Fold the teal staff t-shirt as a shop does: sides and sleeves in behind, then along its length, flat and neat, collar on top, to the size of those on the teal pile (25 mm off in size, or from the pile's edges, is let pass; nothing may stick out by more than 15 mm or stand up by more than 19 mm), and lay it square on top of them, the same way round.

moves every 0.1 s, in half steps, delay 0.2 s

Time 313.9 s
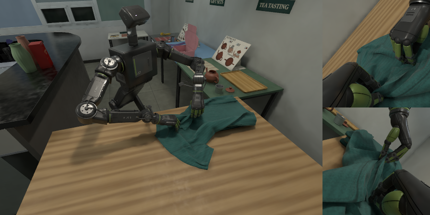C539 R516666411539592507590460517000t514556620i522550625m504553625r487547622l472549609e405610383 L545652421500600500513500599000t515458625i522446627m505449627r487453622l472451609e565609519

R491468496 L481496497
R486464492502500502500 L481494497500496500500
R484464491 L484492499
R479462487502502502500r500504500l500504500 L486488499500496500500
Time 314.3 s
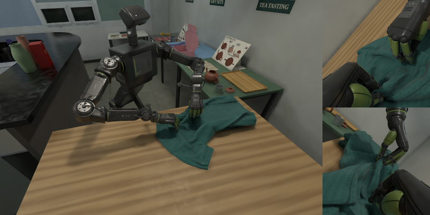C539 R514661410538592507591461517000t514556620i522549625m504553625r487547622l472549609e403604381 L542652420500600500511500599000t515458625i522446627m505449627r487453622l472451609e564610517

R477464484505502503500 L486486499500494500500
R478464482t503513492i498489495m500493497 L487482498500494500500
R478464482503502504500t502505496i499493497m500496498e483448497 L491478497500494500500
R479468483503502504500t500497500i499498500m500498500 L492476499500494500500
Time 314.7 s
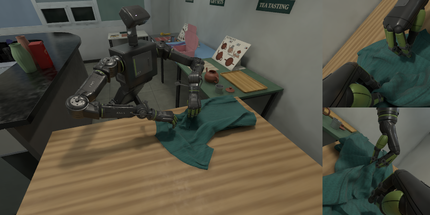C539 R509654406537593509591462515000t514556620i522549625m504553625r487550622l472552609e399595381 L538649419500600500507500600000t515458625i522446627m505449627r487453622l472451609e564609515

R480468481503502504500t499492502i499501501m500500501 L492476501500494500500
R480470481505502505500t499493501i500501500 L492476501500494500500
R480474481505502507500t499493501i501501500 L494480501500496500500
R482476481503502506500t499495501 L496480501500496500500
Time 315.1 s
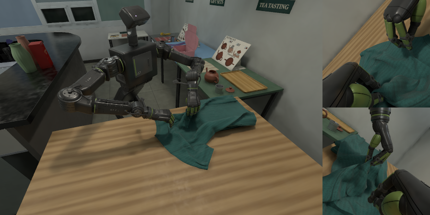C539 R505647401535593511593464512000t514552620i523550626m503552625r487551622l472553609e394586381 L537645418500600500502500600000t515458625i522446627m505449627r487453622l472451609e564607513

R485478482503500506500t498495501 L496482501e504484497
R487482484503500506500t498496500i501503501 L496484501500498500500e501488494
R490486488503502504500 L498486502e502492500
R493490495t497495500i502504501 Le500498498
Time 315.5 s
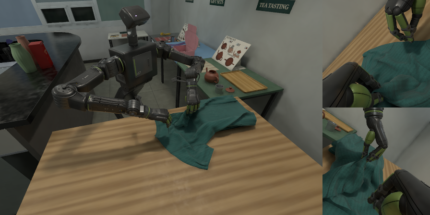C539 R501642397530594513594468510000t514550620i523548625m503550625r487551622l472553609e391585382 L536641418500600500500500600000t515458625i522446627m505449627r487453622l472451609e564604512

hold
Rm499503502
Rt496496501i502506502
Ri503506502
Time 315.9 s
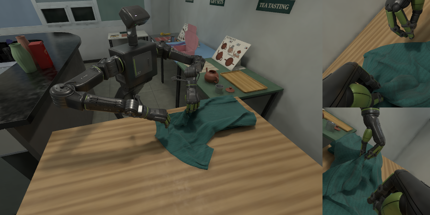C539 R499641395529595514595469509000t514549618i524547625m503550624r487551622l472553609e390584383 L535640418500600501499499600000t515458625i522446627m505449627r487453622l472451609e564604512

Rt496495501
hold
Rt496496500i499500500
Rt498502498i498497499m500499499
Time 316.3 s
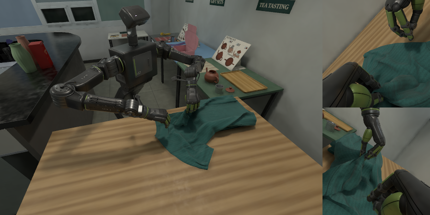C539 R499641395530595514595469509000t513547619i526552626m503552626r487551622l472553609e390584383 L536640418500600501499499600000t515458625i522446627m505449627r487453622l472451609e564604512

Rt500515493i497490496m501495497
R501498504t500511495i497492497m500496497r500501500l500501500 L499494506
R503498506502496500500t500501499i498502500m501502499r500507500l499507501 L497488515498502500500
R505500507504494499500t498482503i500517503m501509500r500516501l500512500 L494482525498504500500
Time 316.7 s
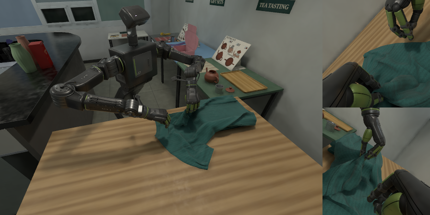C539 R499641395530595514595469509000t510548617i524546624m502554626r487551622l472553609e390584383 L535640418500600501499499600000t515458625i522446627m505449627r487453622l472451609e564604512

R508500509504494499500t497475503i500524503m501514501r500513500l501517500 L492480532500506500500
R508500511504492501500t500477504m501513500l501512499 L490480534500508500500
R508500511506492501500t503488503i499510500r500506499 L489482539500508500500
R508500511506492499500i499503499m501502499 L489482543500510500500
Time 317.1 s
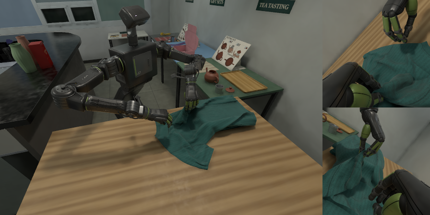C539 R501641396529594518594469513019t508531620i523564627m503566626r487565622l472568610e392586382 L534636423500600500503500600000t515458625i522446627m505449627r487453622l472451609e566603517

R510500512506490499500t503499501i499501499l500501500 L488486545500512500500
R511500514506490501500t502500501 L488490549502512500500
R509500515506492501500t502501501i499500500 L487492551502512500500
R509500515506492499500 L487494551500512500500
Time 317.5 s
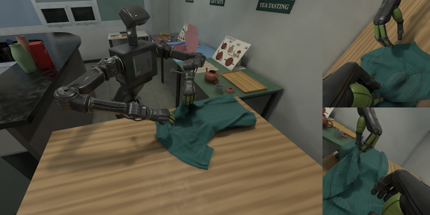C539 R503642399527593525593468518032t512523622i522569626m504570625r487570621l472572609e395588381 L531633432500600500511500599000t515458625i522446627m505449627r487453622l472451609e568602524

R509500517508490499500t501501501 L487496553500512500500
R507498517506490501500t501500501 L487496551500512500500
R509498517504492501500 L486498549500514502500
R509500517504492501500t501500500 L488500549500512502500
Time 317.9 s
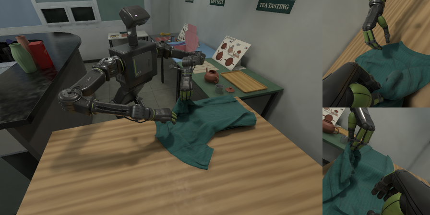C539 R505642402525591531592467522031t513524624i521569626m504569625r487570621l472572609e398591380 L529632443501600500520500598000t515458625i522446627m505449627r487453622l472451609e569602533

R509498515504492501500t501501500 L490504546500510500500
R506496513502494502500 L489508543502510500500e500494536
R506498513502494502500 L491510540502510500500
R506500511502494500500 L492508536500508500500
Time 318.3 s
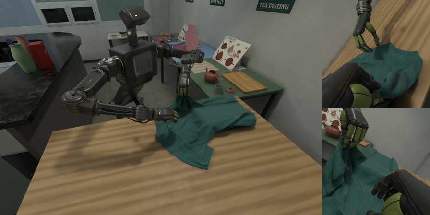C539 R507642405522591536590467527030t514524624i521569626m504569625r487570621l472572609e402592379 L526633453500600500528500596000t515458625i522446627m505449627r487453622l472451609e569601542

R506498511502496500500 L493510532500508500500
R504498509500496500500 L494508523
L496502513
hold
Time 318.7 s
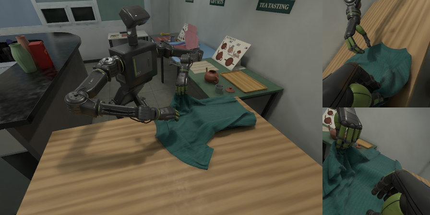C539 R508642407521590538590467530030t514525624i521569626m504569625r487570621l472572609e404593379 L525636460500600500534500594000t515458625i522446627m505449627r487453622l472451609e568601549

hold
hold
L498498500500502500500
hold
R498498500
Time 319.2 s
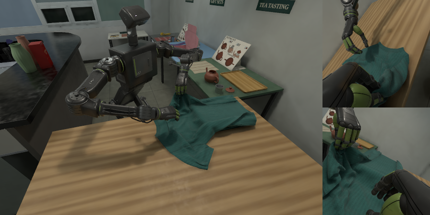C539 R508642408520590538589467531030t514525624i521569626m504569625r487570621l472572609e404593379 L524636461500600500534500594000t515458625i522446627m505449627r487453622l472451609e568601549

hold
hold
R493502507496502503500e496484499 L499500504500502500500
R488506514493504505500e494480499 L497500509500504500500
R485508517489506506500e490476500 L496502511500506500500
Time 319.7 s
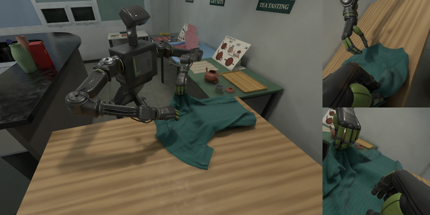C539 R508642407520591537589467531030t514525624i521569626m504569625r487570621l472572609e404591379 L524636461500600500535500594000t515458625i522446627m505449627r487453622l472451609e568602549

R483508519487508506500e494478501 L496502511500508500500
R482510522485508507500e496472499 L496504511500510500500
R482514522485506509500 L496504511500510500500
R480516524485508509500 L494504511500510500500
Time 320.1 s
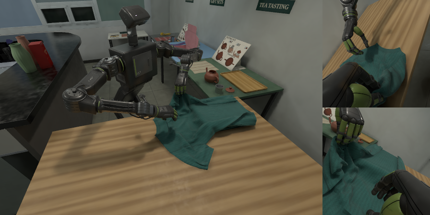C539 R504645411517594529592474529030t514525624i521569626m504569625r487570621l472572609e402586379 L524637463500600500540500592000t515458625i522446627m505449627r487453622l472451609e568601551

R481516528486508511500 L494502511498512500500
R481518530484506513500 L494504513500514500500
R481518530482508513500 L496504513500514500500
R483520528482508513500 L496504511500512500500
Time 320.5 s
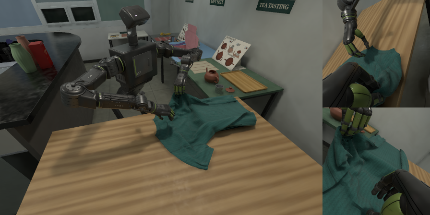C539 R500649415511598517595485526030t514525624i521569626m504569625r487570621l472572609e404580379 L523638465500600500548500588000t515458625i522446627m505449627r487453622l472451609e568602553

R485520527484508513500 L494504511500512500500
R486520525486508511500 L494506509500512500500
R487522521489508506500 L496506509500512500500
R489524516494506503500 L496504509500512500500
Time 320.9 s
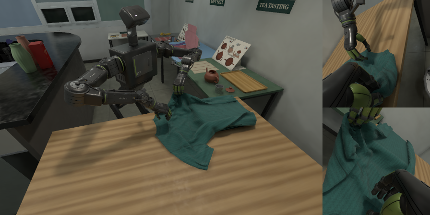C539 R496654421502600504598497522030t514525624i521569626m504569625r487570621l472572609e409581378 L522639467500600500556500583000t515458625i522446627m505449627r487453622l472451609e567602554

R490526514e510512498 L495504507500510500500
R494526509500502500500e508514499 L495502507500508500500
R495520507 L497502505500508500500
R497512505500502500500 L496500503
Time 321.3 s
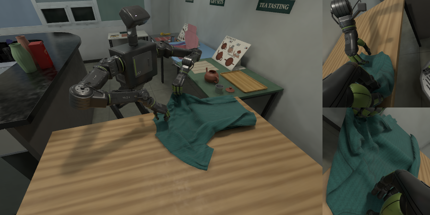C539 R494660424500600500598500518030t514525624i521569626m504569625r487570621l472572609e411585378 L521641469500600500563500578000t515458625i522446627m505449627r487453622l472451609e567603555

hold
hold
R498498500
hold
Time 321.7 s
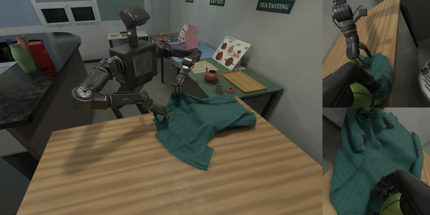C539 R493662424500600500599500517030t514525624i521569626m504569625r487570621l472572609e412587378 L521641469500600500565500576000t515458625i522446627m505449627r487453622l472451609e567603555

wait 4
R498508500
R498516500
R498520502
R498518502
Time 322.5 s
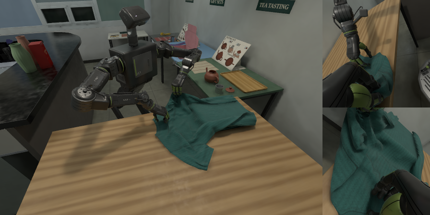C539 R493664424500600500599500517030t514525624i521569626m504569625r487570621l472572609e412588378 L521641469500600500565500576000t515458625i522446627m505449627r487453622l472451609e567603555

R500510500
hold
Ri500501500
R498502500
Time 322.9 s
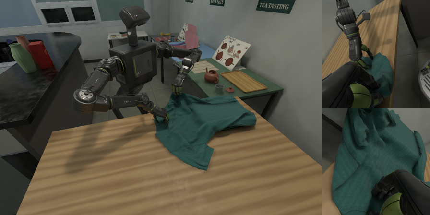C539 R493666424501600500599499517029t514525624i521568625m504569625r487570621l472572609e412590378 L521641469500600500565500576000t515458625i522446627m505449627r487453622l472451609e567603555

L498500500
R496502499i500502500 L496500501
R492502499m500501501 L492502503
R487502498m500501501 L489504504500502500500
R483502495 L487504504
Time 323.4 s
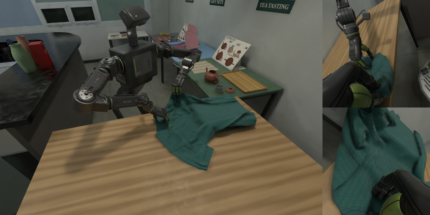C539 R493666424501600500599499517030t515525624i521570625m504569625r487570621l472572609e411590378 L520642469500600500565500576000t515458625i522446627m505449627r487453622l472451609e567604555

R479502494i499500500 L483506505500504500500
R477502494 L481508507
R475504494 L481508507500504500500
R477504494i500499500 L481508505500504500500
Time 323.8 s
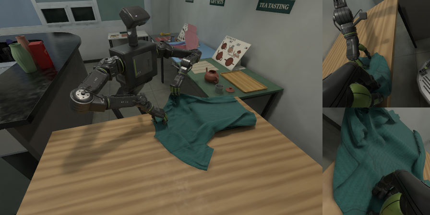C539 R490666423501600500599499517031t515525624i520570625m504570626r487570621l472572609e407589378 L517644470500600500566500575000t515458625i522446627m505449627r487453622l472451609e567605554

R479504494 L481508505500504500500
R479502496 L485506505
R483502497 L489504504500502500500
R487504498i501499500 L492502503
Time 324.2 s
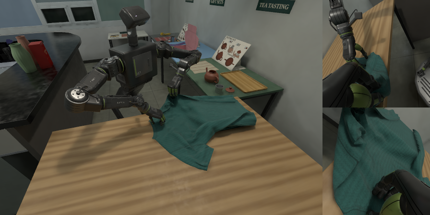C539 R486666422501600500599499517030t515525624i520570625m504570626r487570621l472572609e402589379 L514646471500600500568500573000t515458625i522446627m505449627r487453622l472451609e567606553

hold
Rm501499499
hold
Rm500499500
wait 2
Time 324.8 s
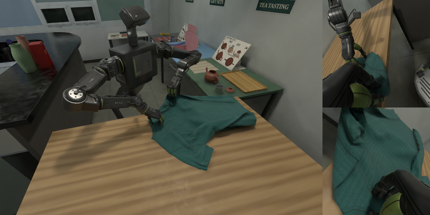C539 R485666422501600500599499517030t515525624i521569625m504569625r487570621l472572609e400589379 L513646472500600500569500573000t515458625i522446627m505449627r487453622l472451609e566607553

hold
R496494499t501499500 L501490494500496500500
R497484496500500500500i499499500 L503480485500492500500
R499476496500500498500i499500500 L505474481500490500500
R499472496500500498500 L504472479500488500500
R501468494501500496500e488480502 L506472477500488498500
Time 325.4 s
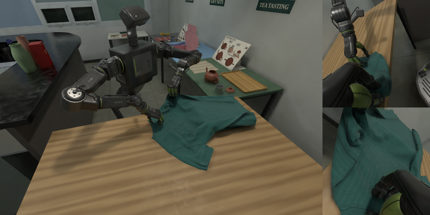C539 R484664421501600500599499517030t515524624i521569625m504569625r487570621l472572609e399587380 L514643469499600500565500576000t515458625i522446627m505449627r487453622l472451609e567606551

R501468494 L508472476500486498500
R501466492500500498500 L509474472500484500500
R500466490499500496500 L511480470500482500500
R502466487501500496500 L510482468498482500500
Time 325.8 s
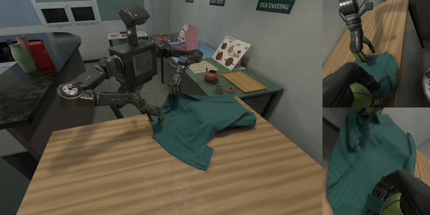C539 R485657419503600501598497517030t515524624i520569625m504569625r487570621l472572609e396583380 L516637463500600500556500583000t515458625i522446627m505449627r487453622l472451609e568603545

R503466485502500498500 L510488466498480500500
R507466481502500498500 L514494463500478500500
R508466478503500495500 L515498461500476498500
R508466476506502497500 L515500457500476498500
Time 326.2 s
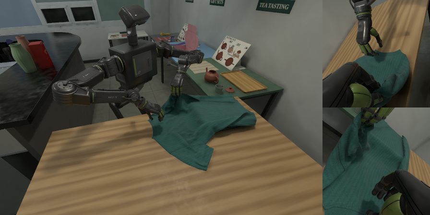C539 R486650415506600501598494517030t515524624i520569625m504569625r487570621l472572609e393580382 L518635455499600500543500590000t515458625i522446627m505449627r487453622l472451609e569603539

R508466474506502497500 L512500455498476500500
R509468472506502497500 L513500457498474500500e500496465
R511468470e498486502 L515502459500474500500e497496460
R511468472504502499500e502484502 L515504459500474498500
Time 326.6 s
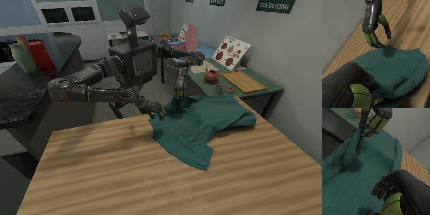C539 R488643409509599506598491515030t515524624i520569625m504569625r487570621l472572609e390578383 L522635445500600500525500597000t515458625i522446627m505449627r487453622l472451609e568603531

R511470472506502497500 L513506461498474498500
R511474472506502497500 L512512463498476500500
R511474472506502497500 L510520466500476500500
R511476472506502499500 L511526470500476500500
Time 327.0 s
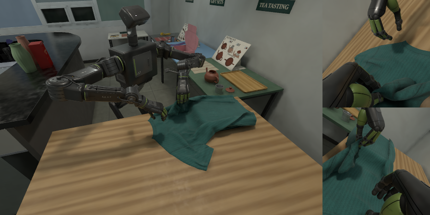C539 R491637402510599509598489513030t515524624i520569625m504569625r487570621l472572609e389576383 L525637435500600500506500600000t515458625i522446627m505449627r487453622l472451609e567605523

R511478472506502499500 L511528472498478498500
R512478474504502497500 L512530474498478498500
R510478476504504497500 L508530476500480500500
R510480478504504499500 L506528479500482500500
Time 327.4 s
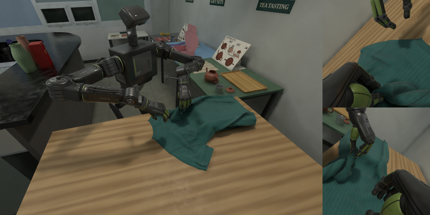C539 R493632396512598513598487512030t515524624i520569625m504569625r487570621l472572609e390576383 L527644428500600500488500599000t515458625i522446627m505449627r487453622l472451609e565609517

R511480480504504501500 L507526482500484500500
R509482482504504501500 L506526487500486500500
R509482484504504499500 L504526489498488498500
R510484486 L503524491498490498500
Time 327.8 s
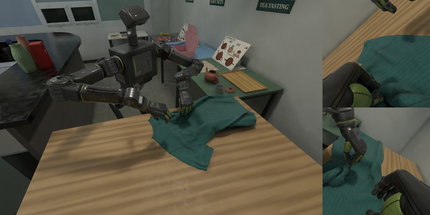C539 R496628391512598517599487508030t515524624i520569625m504569625r487570621l472572609e392575383 L529651424500600501476499597000t515458625i522446627m505449627r487453622l472451609e562612513

R508486490502502500500 L503520493500492500500
R503492495 L502510498500494500500
R500496500 L500502502
hold
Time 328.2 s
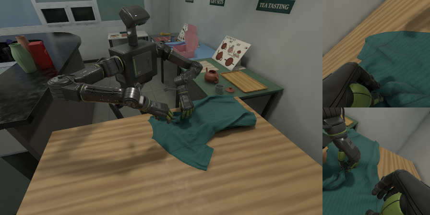C539 R497626388513597518599486506030t515524624i520569625m504569625r487570621l472572609e393575382 L529655422500600500470500595000t515458625i522446627m505449627r487453622l472451609e560615512

hold
hold
L500498502
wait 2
Lt504465482r500499500l500499500
Lt503478490i498512495m500503497r499492501l498493501
Lt501506498i499490500m499485499r499478502l497482502
Lt500523500i499479499m499475499r498470500l500470500
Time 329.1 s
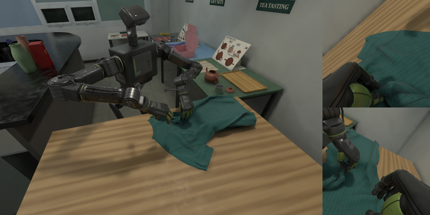C539 R497626388513597518599486506030t515524624i520569625m504569625r487570621l472572609e393575382 L529655422500600500470500595000t515458625i522446627m505449627r487453622l472451609e560615512

Lt501527500i500479499r500478499
L501498504t500524500i500482498m500486499r502489498
Lt500511499i500492499m500493499r502495499l502495499
Lt499504500i500497500
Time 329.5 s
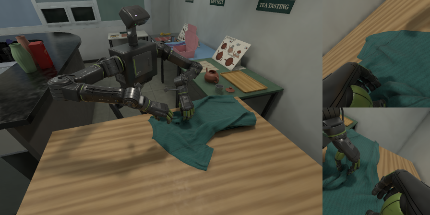C539 R497626388513597518599486506030t515524624i520569625m504569625r487570621l472572609e393575382 L529655422500600500470500595039t516479625i521425626m504425626r486423622l471421610e560615512

L500498502
Lt500499500
Lt500499500
hold
